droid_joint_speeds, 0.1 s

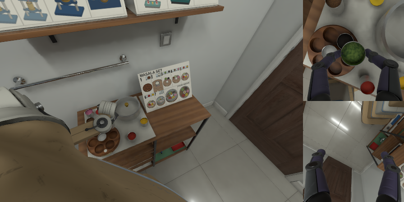R joints -13 139 18 121 -60 39 55, 302 -398 467, 0 0 -100, 0 100 0, 126, tips 0 -74 146, 0 74 147. L joints -12 31 -17 109 52 -95 145, 249 464 115, 4 36 -93, 99 -11 0, 48, tips 0 32 146, 0 -33 146. Torso joints 671. Base. Head 33 49. Camera 78 42 758, 55 36 -76, 55 -84 0

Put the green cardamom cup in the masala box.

[0.00, 0.00, 0.00, 0.00, 0.00, 0.00, 0.00, 0.00, 0.000, 0.000, 0.000, 0.000, 0.000, 0.000, -0.21, -0.04, 0.37, -0.04, 0.27, -0.09, 0.07, 0.74, 0.000, 0.000, 0.000, 0.000, 0.000, 0.000, 0.000, 0.000, 0.000, 0.00, 0.00, 0.00]
